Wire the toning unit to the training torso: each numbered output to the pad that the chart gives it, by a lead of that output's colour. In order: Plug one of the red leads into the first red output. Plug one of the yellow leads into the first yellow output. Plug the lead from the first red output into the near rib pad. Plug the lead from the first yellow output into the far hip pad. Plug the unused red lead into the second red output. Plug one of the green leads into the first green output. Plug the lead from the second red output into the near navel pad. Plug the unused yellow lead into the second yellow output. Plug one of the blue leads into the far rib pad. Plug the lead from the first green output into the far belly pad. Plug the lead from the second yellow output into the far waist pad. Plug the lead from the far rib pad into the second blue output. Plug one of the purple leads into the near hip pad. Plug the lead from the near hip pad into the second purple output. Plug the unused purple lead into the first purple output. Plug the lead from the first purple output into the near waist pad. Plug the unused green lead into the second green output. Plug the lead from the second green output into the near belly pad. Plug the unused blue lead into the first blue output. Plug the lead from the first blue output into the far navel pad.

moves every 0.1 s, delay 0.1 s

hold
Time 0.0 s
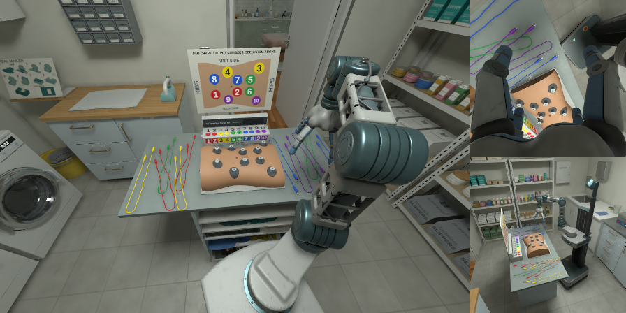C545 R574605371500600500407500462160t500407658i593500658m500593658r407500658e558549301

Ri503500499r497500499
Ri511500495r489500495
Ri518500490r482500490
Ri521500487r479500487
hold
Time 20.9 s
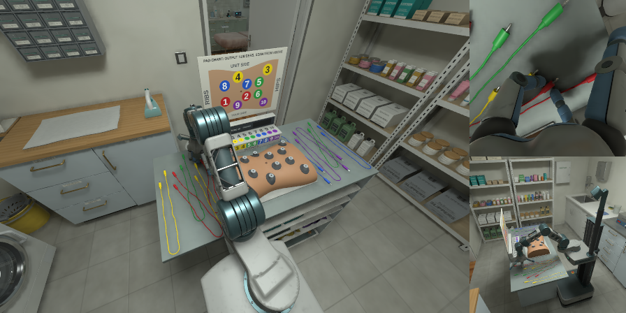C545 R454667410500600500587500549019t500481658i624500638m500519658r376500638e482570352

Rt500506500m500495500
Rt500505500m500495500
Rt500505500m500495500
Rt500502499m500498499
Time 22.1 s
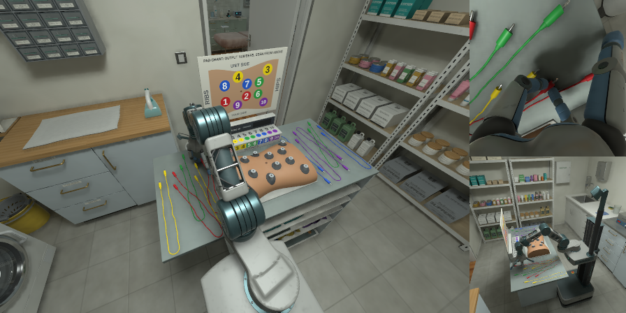C545 R453664409500600500586500552006t500488658i617500645m500514658r383500645e482568349

R473495463500473500500i498500501r502500501
R468498457500468500500i499500500r500500499
R467499456500467500500r501500500
R467499456499468499500i496500502r504500503
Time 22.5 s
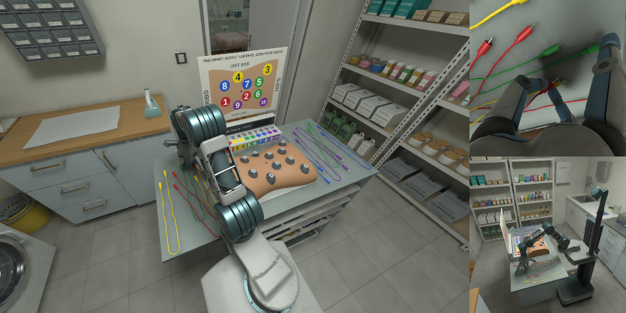C545 R442661393500600500559500581006t500488658i615500645m500514658r385500645e477563339

R467499456499468499500
R467499456499468498500
R467499456499468496500
R466500456499468495500
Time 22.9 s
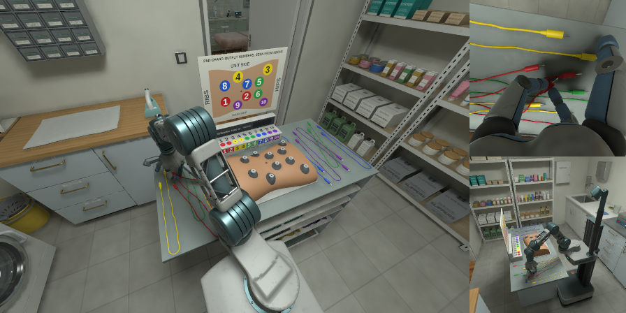C545 R428661374503600500514500599006t500488658i611500647m500514658r389500648e470561329

R467502457500469495500
R471506461500472496500
R475509467500476497500
R480512479500486498500
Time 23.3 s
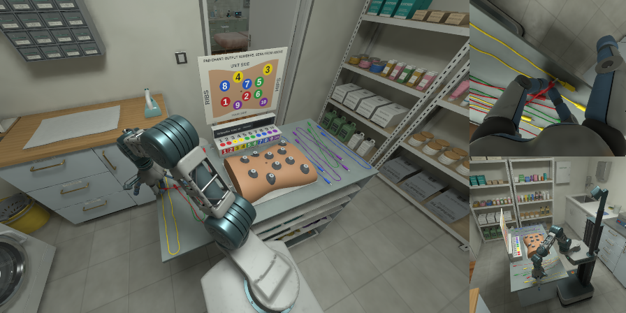C545 R415663357509600502470500595006t500488658i611500647m500514658r389500648e461562321

R485514490
R490510496500500501500
R494505498
R496502498
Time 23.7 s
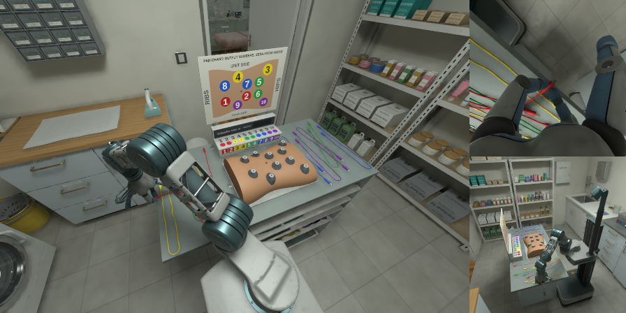C545 R409667352510599503463500593006t500488658i611500647m500514657r389500648e456565320

R496503499500500500500
R497503499
R499503500
R501503500
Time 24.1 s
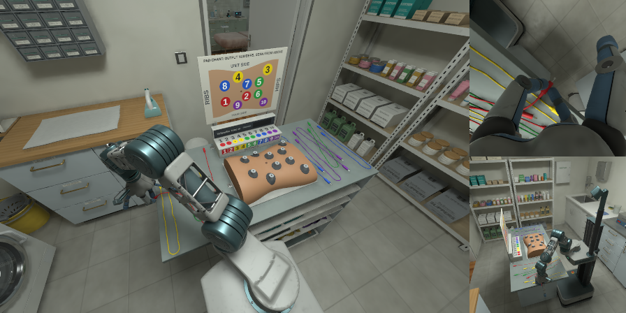C545 R407668352510599504462500593005t500489657i611500647m500513657r389500648e455566320

R501504500
R501505500
R501506501
R502506501
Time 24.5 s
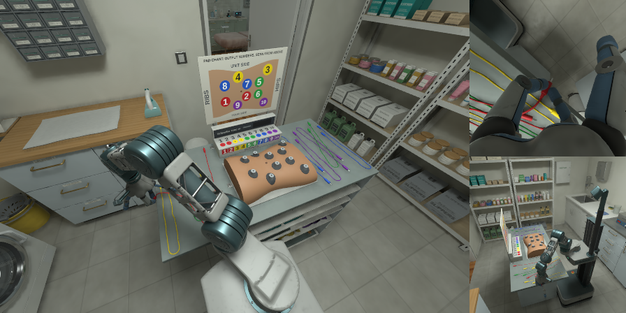C545 R407670351509599504462500593005t500489657i611500647m500513657r389500648e454567320

R503504502
R506502503
R509501504
hold
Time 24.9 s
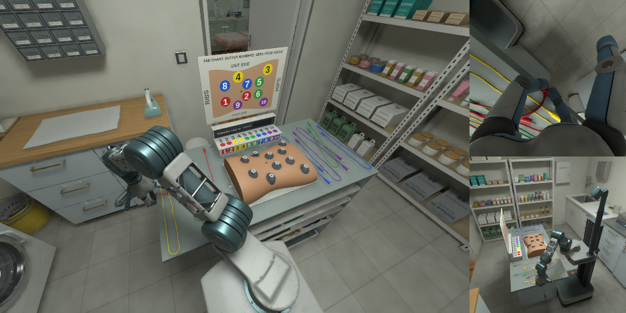C545 R408671352509600504462500593006t500488657i611500647m500513657r389500648e455566321

R507500503
hold
R506500503
hold
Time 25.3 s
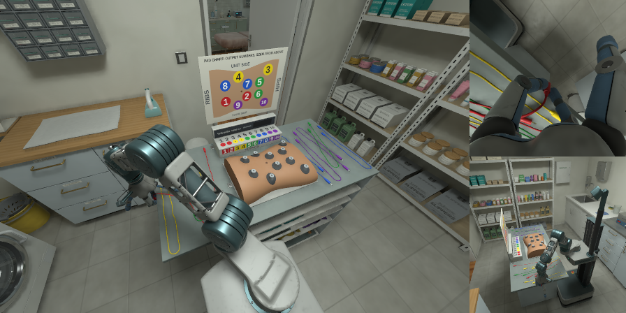C545 R408671352509600504462500592007t500488658i611500647m500514658r389500648e455566321

R505500503
R501499501
R498498500500501500500
R498498500499501504500
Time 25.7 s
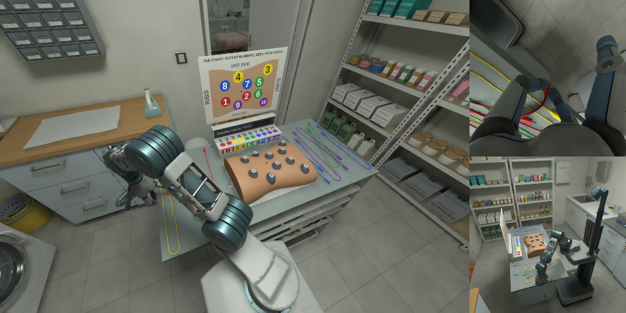C545 R407671352509600503462500593007t500488658i611500647m500514658r389500648e455567321

R500497501498500506500
R503498502498500505500
R504498501
R506499501
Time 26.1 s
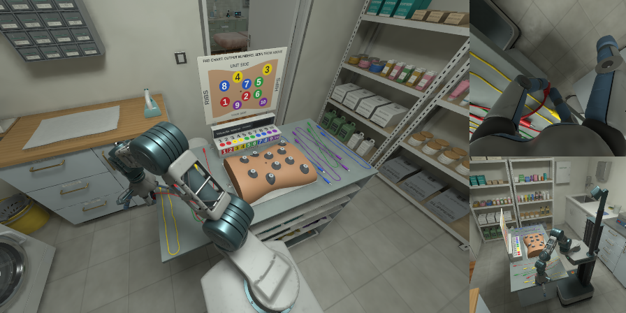C545 R408670352503600501463500593007t500488658i611500647m500514658r389500648e458564322

R507500502
R507501503
hold
hold
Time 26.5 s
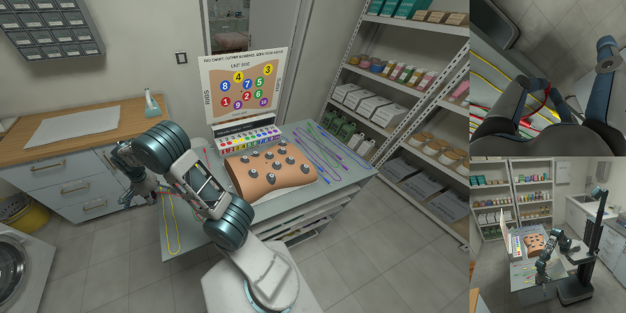C545 R408670352502600501462499592007t500488658i611500647m500515658r389500648e459564322

Rt500505497i501500500m500491496r499500499
R505500502500501498500t500511494i500500501m500482491r501500500
R498498500501501496500t500517490i498500502m500473483r503500502
R492492498502501494500t500519488i493500504m500470480r507500505
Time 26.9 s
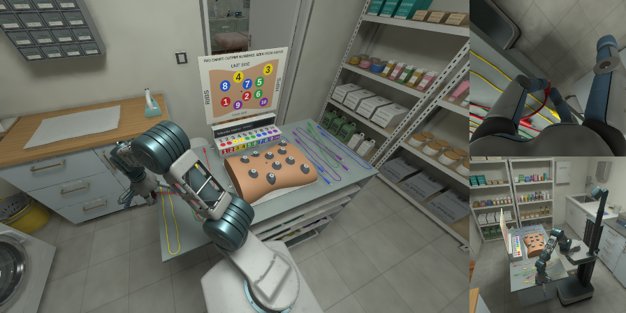C545 R408670352505600502463500593005t500489657i611500648m500513658r389500648e458565322

R492476497500499500500i493500505r507500504
R499463500497495506500t500517490i493500504m500473483r507500504
R519466517497483506500t500515492i493500504m500476485
R533477532498470503500t500516490i497500502m500473482r505500503
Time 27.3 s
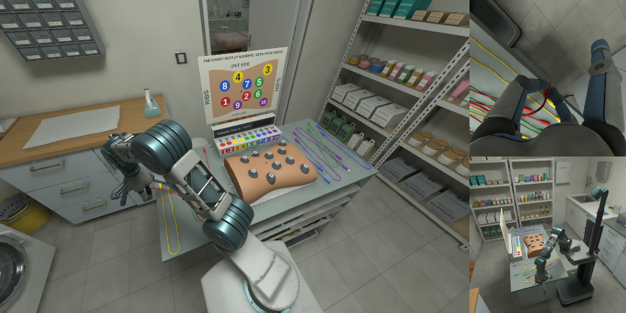C545 R408657354501600501452500588005t500489657i603500653m500513657r397500653e464560321

R538484539499462501500t500519488i496500502m500471480r505500502
R541486540499461500500i498500501
R542487539500461499500t500518489i499500500
R541488540500460499500i499500500
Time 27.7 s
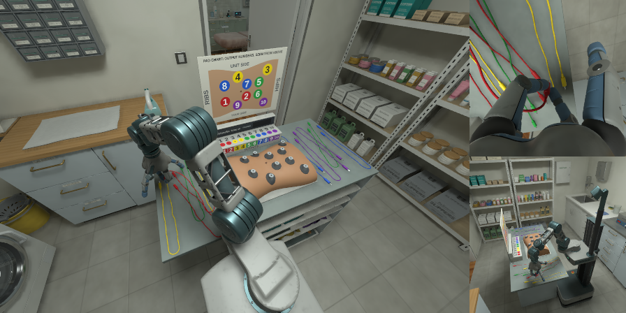C545 R426651371500600500413500549004t500490657i600500655m500513657r402500655e477558329

R541489540500460500500
R542489541500461500500i498500501
R542488540500461500500
R541488539500461500500
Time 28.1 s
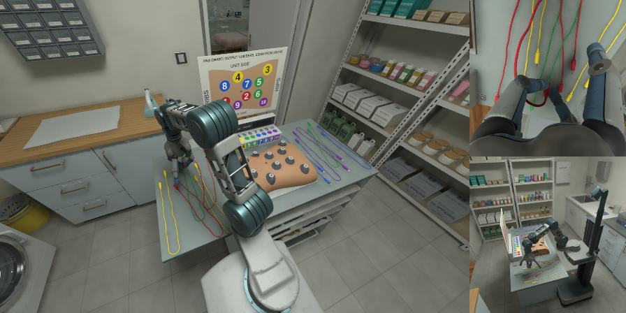C545 R444646388500600499400500492004t500490657i598500656m500513657r402500655e489558337

R540488540501461500500
R541488540501460500500
R541488540501460499500
R541489540500461499500
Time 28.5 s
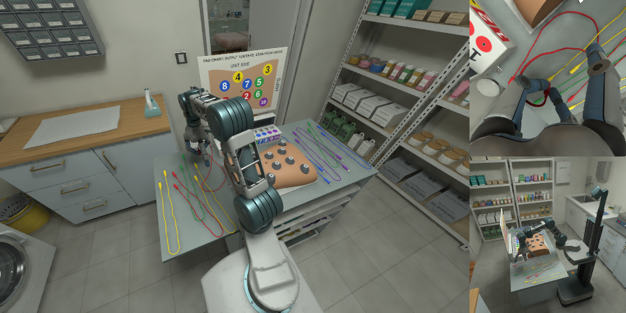C545 R461641405500600500422500438004t500490657i598500656m500513657r402500655e499560346

R541492539500461500500
R540495539501461500500
R537497536501464500500
R531501530501470501500
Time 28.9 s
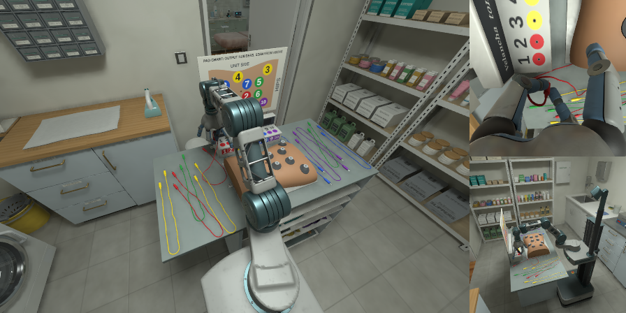C545 R478638422500600500467500406004t500490657i598500656m500513657r402500655e506566356

R521508518502482505500
R512513505503494510500
R504509498502499509500
hold
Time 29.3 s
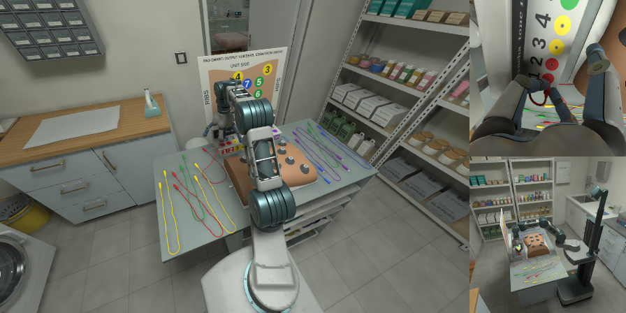C545 R484642426490599502483500401004t500490657i598500656m500513657r402500655e514567358

Rt500516490i499500500m500474483r501500501
Rt500510495i498500501m500482490r502500501
Rt500508496i499500500m500486492
hold
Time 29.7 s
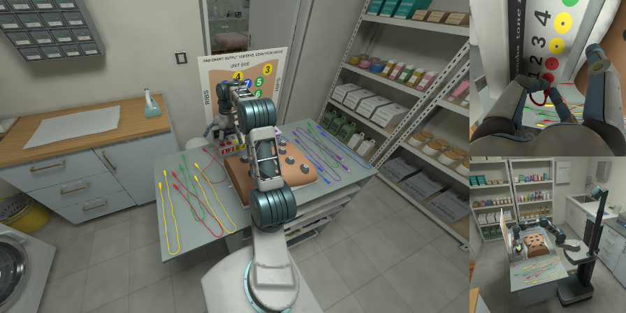C545 R484642426489599502483500401005t500489657i596500656m500513658r404500656e515567358

Rr499500500
R500502500i501500500
R500505501498500501500
R500506501
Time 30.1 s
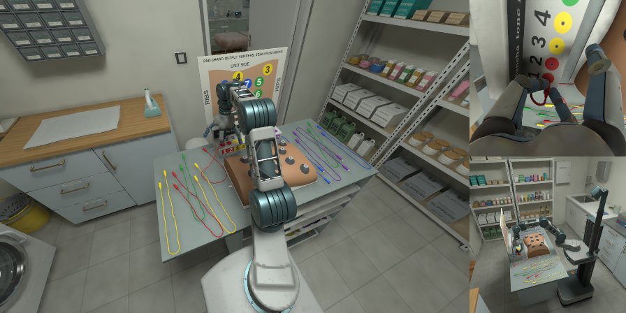C545 R484643426489599501483499401006t500489657i597500656m500514658r403500656e515567359

R501505501
R501503500
R500503500
hold
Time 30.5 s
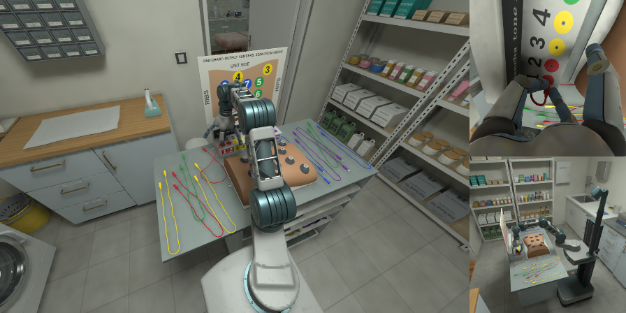C545 R484645426488599500483498401005t500489657i597500656m500514658r402500656e515568360

hold
hold
hold
R500502500499500501500t500510495m500484491
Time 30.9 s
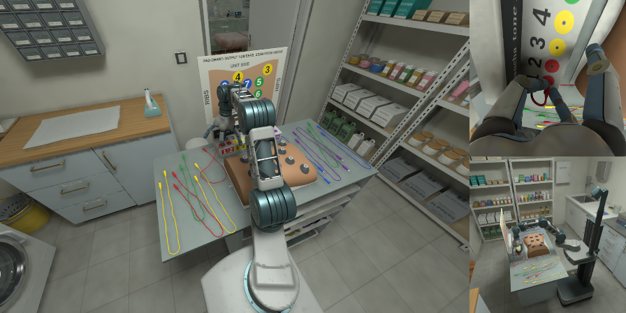C545 R484645426488599500483498401005t500489657i597500656m500514658r402500656e515568360

R500504500t500511494m500483490
R499505500m500482490
R498506499t500513493m500479488
R499507499t500515491m500475485
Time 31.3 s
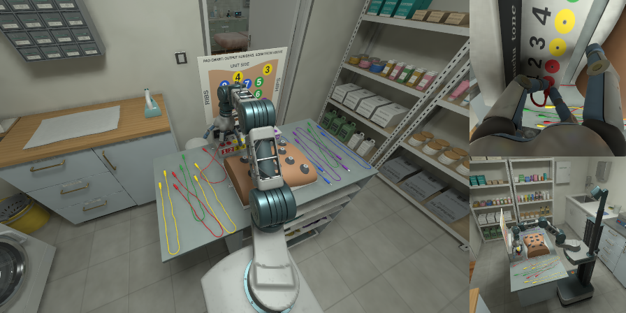C545 R484646426487599500483497402005t500489657i597500656m500513657r402500656e515569361

R500507500t500517489m500472482
R499508500t500519488m500469479
R499509500t500521487m500466476
R499510500t500522486m500465474
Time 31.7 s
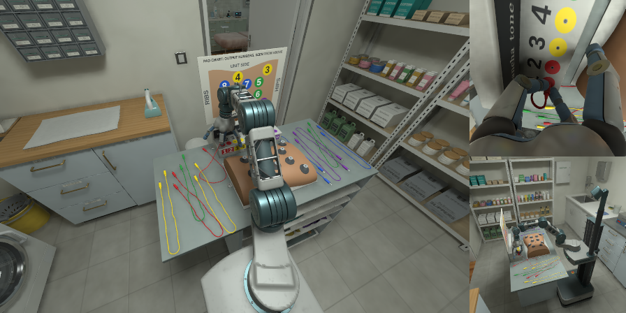C545 R484648427487599500483498401004t500490656i597500656m500513657r402500656e515569361

R499511500
hold
hold
R498504499
